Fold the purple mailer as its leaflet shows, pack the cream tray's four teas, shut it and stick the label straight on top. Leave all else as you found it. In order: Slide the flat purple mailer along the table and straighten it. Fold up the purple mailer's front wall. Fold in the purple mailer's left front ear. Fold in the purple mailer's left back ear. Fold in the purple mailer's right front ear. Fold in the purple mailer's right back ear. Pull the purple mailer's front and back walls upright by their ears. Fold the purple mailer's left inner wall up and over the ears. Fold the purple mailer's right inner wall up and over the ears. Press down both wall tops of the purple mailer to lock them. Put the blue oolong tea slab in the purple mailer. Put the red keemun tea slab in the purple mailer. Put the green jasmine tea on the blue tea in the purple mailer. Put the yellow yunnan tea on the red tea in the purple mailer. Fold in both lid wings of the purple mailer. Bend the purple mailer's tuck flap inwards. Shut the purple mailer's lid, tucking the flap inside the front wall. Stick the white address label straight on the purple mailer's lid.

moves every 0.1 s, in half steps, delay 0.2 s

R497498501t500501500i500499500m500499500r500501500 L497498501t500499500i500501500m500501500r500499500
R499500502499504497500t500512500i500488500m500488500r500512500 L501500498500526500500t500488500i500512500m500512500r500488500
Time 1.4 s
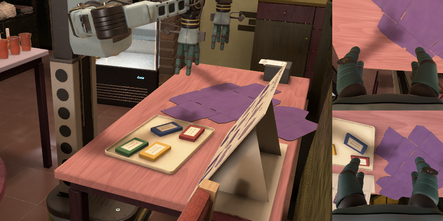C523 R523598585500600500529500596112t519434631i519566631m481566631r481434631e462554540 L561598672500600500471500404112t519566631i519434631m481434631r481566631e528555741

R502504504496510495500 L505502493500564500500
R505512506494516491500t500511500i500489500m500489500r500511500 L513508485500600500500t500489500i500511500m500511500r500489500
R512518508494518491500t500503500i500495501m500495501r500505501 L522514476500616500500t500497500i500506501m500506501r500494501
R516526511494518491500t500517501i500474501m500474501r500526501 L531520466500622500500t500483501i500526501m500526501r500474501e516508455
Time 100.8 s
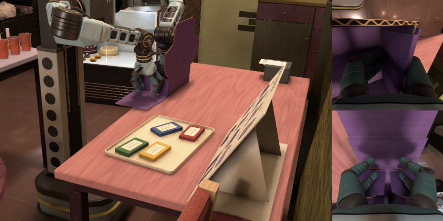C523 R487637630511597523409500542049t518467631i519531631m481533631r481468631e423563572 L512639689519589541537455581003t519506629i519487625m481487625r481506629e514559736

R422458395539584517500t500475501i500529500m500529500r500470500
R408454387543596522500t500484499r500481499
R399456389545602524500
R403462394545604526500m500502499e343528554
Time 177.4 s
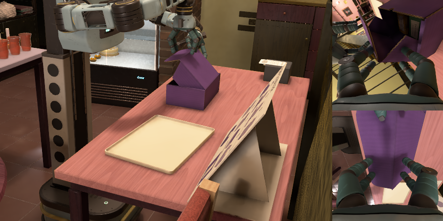C523 R522597634504600497593495464061t518462631i519538631m481538631r481462631e472556576 L537605660503530405545585528057t519536631i519464631m481464631r481536631e495590778

R496508499497500493500 L591502473561516538500t500497500i500505500m500503499r500496499
R494506498497500493500r500499500 L599514442561516538500t500491498i500520497m500514496r500486496
R493504500498500492500 L595524415553512529500t500496500i500509500m500505500r500495500
R490504500498500492500 L580536399540510520500i500511501m500503501
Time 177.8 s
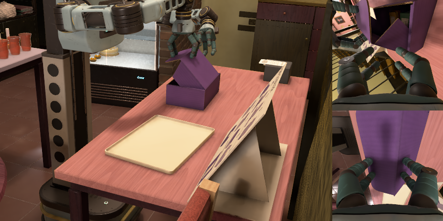C523 R521600634506600497593493464061t518462631i519538631m481538631r481463631e472557576 L547603664492546412537584541045t519524631i519464631m481474631r481526631e506591767

R489502502497500493500t500501500 L562548397530506513500i500503501m500499502
R489504502497500493500 L540570414522504510500i500504501
R492504502497500493500i500499500 L519600440t500495499i500507498m500507498r500493498
R492510502495500487500i500498500m500498500 L503610468t499500500i500502500m500501500r500499500e494522452
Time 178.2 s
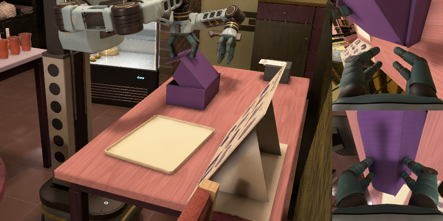C523 R521601634511599496593488465061t518462631i519539631m481539631r481462631e471557575 L564609648473567431526574562027t519520631i519477631m481480631r481520631e522588736

R493518503489500473500 L489592488t500501500r500501500
R497526501486500461500i500497500 L484556499m500497501
R504536498486498461500i500497501m500498501 L485526504
R515540493491498474500t500500501 L489508502
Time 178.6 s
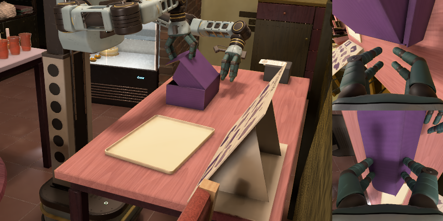C523 R520603634519598492591480465061t518462631i519539631m481539631r481462631e470557574 L566626641470570435524571566022t518519631i519481631m481482631r481518630e523590725

R528538488497500493500
R535530485503500509500 L497500501
R535524485508500520500i500499500m500499500
R525516488510500521500t500501500e505506506
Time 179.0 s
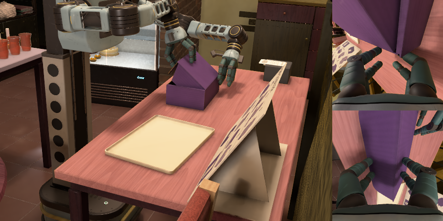C523 R522609634535593487587462467060t518461631i519537632m481538632r481461631e470559572 L564629641472570435525571566024t519520631i519480631m481480631r481520631e522592727

R515510493m500500499e504500505
R505504496t501501499r500501499e504502505
Ri500500499m500501499e500502500
hold
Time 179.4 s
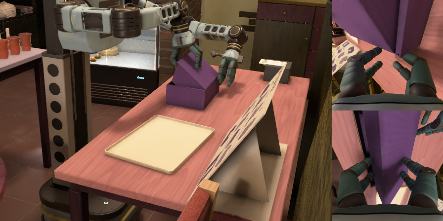C523 R527612632525596491590473466060t518461632i519537632m481537632r481461631e471560573 L565629641472570435524571566024t519520631i519480631m481480631r481520631e522592727

Rt500502500i500501500r500502500
hold
R496508502498502496500
R491518503495502489500t500503500r500503501
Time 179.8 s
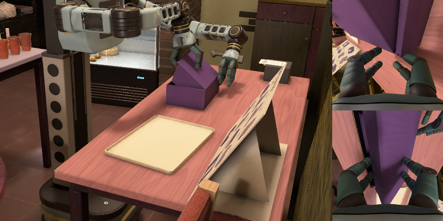C523 R527612632524597491590474466061t519461631i519538631m481538631r481461630e471560573 L565629641472570435524571566024t519520631i519480631m481480631r481520631e522592727

R487528505
R487534505t499502500m500499501
R489530505503500509500t499502500 L503496499
R492524502508500523500i500498500 L508486503
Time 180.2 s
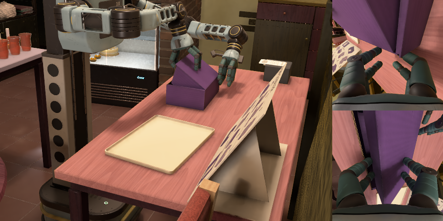C523 R526615632529595489589469466062t519462631i519539631m481539630r481461631e470561573 L565629641472570435525571566024t519520631i519480631m481480631r481520631e522592727

R494518501511500530500r500503500 L512456511
R494514501512500528500t500503500i500497500m500498501 L515426520
R488514504510500521500 L517412536498494499500
R481516506507500515500 L520420553497482498500
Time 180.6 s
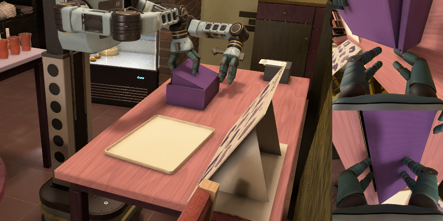C523 R524618633519598492591479465062t518461631i519539631m481539631r481461631e471563574 L566625642472570435524571566024t519520631i519480631m481480631r481520631e522591726

R477518508505500511500t501503500r500503500 L537450591492456494500e480498613
R477518508t500504500i500491500m500491499r500506499 L550478627486428493500e453512659
R480520508t500507499i500485499m500484498r500511498 L559498650480408491500e426512680
R485518507t500498500i500498500m500496499r500498500 L558504655478402490500e410496671
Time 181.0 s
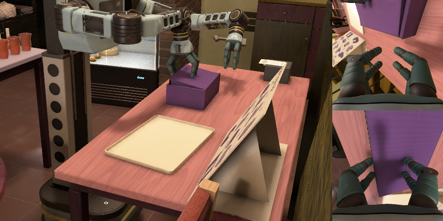C523 R522620634512599495593487464060t518464631i519540631m481542632r481463631e471565574 L572613653484569430515572567024t519520631i519480631m481480631r481520631e523588736

R492496502 L558506652476400488500
R494470498 L560506649477400487500
R499446494t500488500i500513500m500514500r500486500 L561506647479400488500
R502436487502500504500 L559504646479400488500
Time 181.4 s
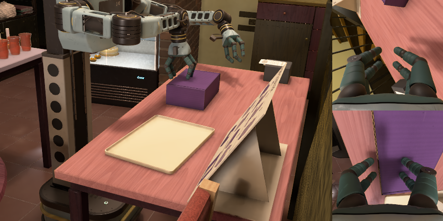C523 R520622635511599496593488464057t518463631i519536631m481536631r481464631e471566574 L583614680532559426482580557024t519520631i519480631m481480631r481520631e508588766

R514440451503500507500i500510500m500510500 L557504639477404487500
R527448409503500509500 L554506625477410487500
R537458370503500509500e466480462 L553522581478434480500
R539464352505500511500 L552544534481460472500
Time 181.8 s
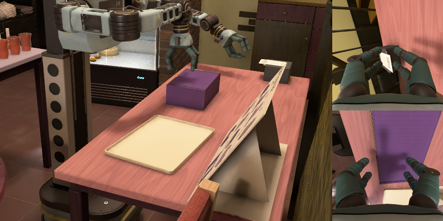C523 R521612630508600497593491464078t518453631i519547631m481547631r481453631e470563572 L594615706573548451462588530024t519520631i519480631m481480631r481520631e496579780

R534474370503500509500 L541554504484482470500
R523484407503500509500 L529548496489492473500
R513492450 L516532499
hold
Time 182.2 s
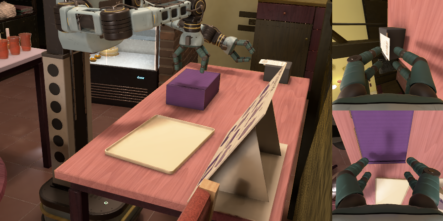C523 R528606608502600500593498464079t518452631i519548631m481548631r481452631e464560566 L603621712588532464470595512024t519520631i519480631m481480631r481520631e494590778

R499498494
hold
hold
L516504494498498499500
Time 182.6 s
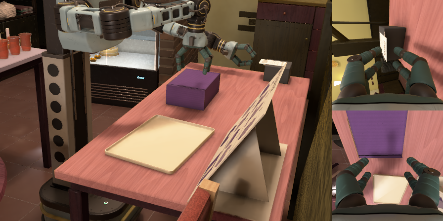C523 R529605604500600500593500464080t518452631i519548631m481548631r481452631e463560565 L604624712590527465475596510024t519520631i519480631m481480631r481520631e492598775

L532508488t500496500i500504500m500504500r500496500
L543508481498498499500t500497500i500506499m500506499r500495499
L545504480t500497500i500503500m500503500r500496500
L539500483t500496499i500508498m500508498r500493498
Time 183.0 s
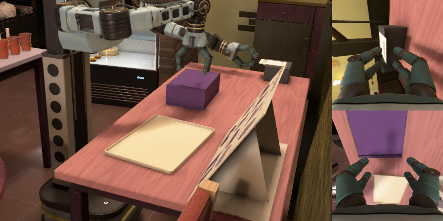C523 R529605604500600500593500464080t518452631i519548631m481548631r481452631e463560565 L608625711590526466476597509021t519519631i519482631m481481631r481519631e494600772

L529498486t500496500i500504500m500504500r500497500
L516496491m500504501r500497501
Lt500497501i500503501m500503501r500498501
Lt500496501i500503501m500504501r500497501
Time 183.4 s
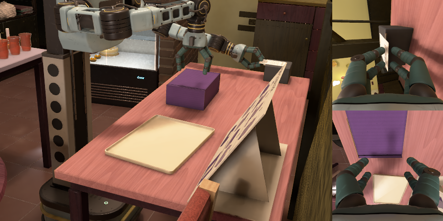C523 R529605603500600500593500464080t518452631i519548631m481548631r481452631e463560565 L615626708590526466476597509010t519514630i519488630m481488630r481513630e499601767

L498498499t500496500i500504500m500505500r500496500
Lt500495500i500505500m500506500r500496500
Lt500495500i500505500r500495500
Lt500495500i500504500m500501500r500496500
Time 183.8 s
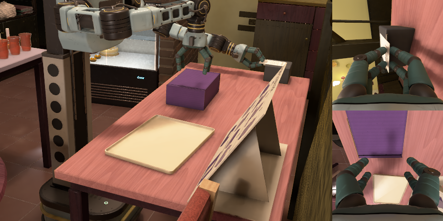C523 R529605604500600500593500464080t518452631i519548631m481548631r481452631e463560565 L616626708590526466476597509003t519510631i519491631m481492631r481510631e500601766

Lt499500500i500499500r500495500
Lt500495497i500509496m500511495r500492496
Lt500490494i500517491m500520490r500485492
Lt500486492i500524486m500526485r500480487
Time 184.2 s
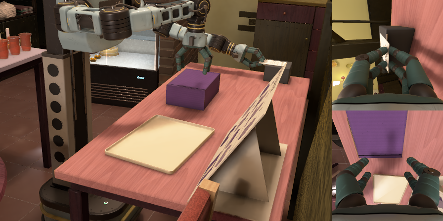C523 R529605604500600500593500464080t518452631i519548631m481548631r481452631e463560565 L615626708590526466476597509000t519507632i519492632m481492632r481507631e500601766

Lt500487493i500522487m500524486
Lr500480488
Lr500481489
Lm500522487
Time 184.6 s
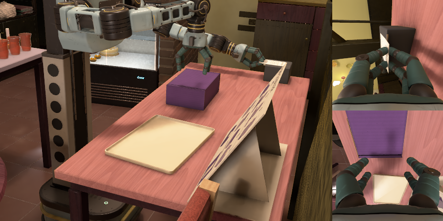C523 R529605603500600500593500464080t518452631i519548631m481548631r481452631e463560565 L616626708591526466476597509000t519506630i519495630m481495631r481506630e500601766

L496498499500500500500
L496488499
L497476501499500497500
L497454501497500493500
L497436501496500488500
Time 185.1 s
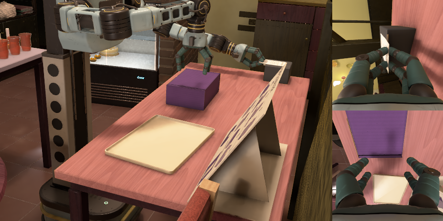C523 R529605603500600500593500464080t518452631i519548631m481548631r481452631e463560565 L616625708591525466476597509000t519506630i519495630m481495631r481506630e500601766

L501420498493500483500
L500418493492500480500
L479438474494500484500
L447464451495500489500e479530495
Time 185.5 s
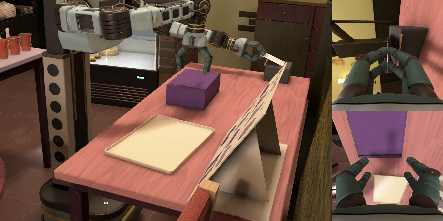C523 R529605604500600500593500464080t518452631i519548631m481548631r481452631e463560565 L616616708592520466482598507000t519506630i519495630m481495631r481506630e500600767

L401486414497500493500e464548489
L364492387e457562478
L352494373e457570463
L358494372498500496500e463570448
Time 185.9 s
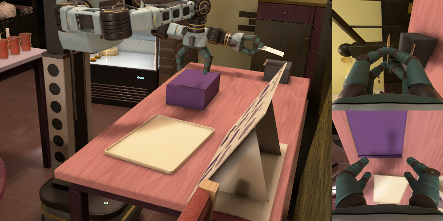C523 R530605604500600500593500464080t518452631i519548631m481548631r481452631e463560565 L609608701593512465489599504000t519506630i519495630m481495631r481506630e497604767

L368496374e470568435
L374498373498500496500e471566422
L376498373499500497500e472564407
L378496371499500497500e471558397
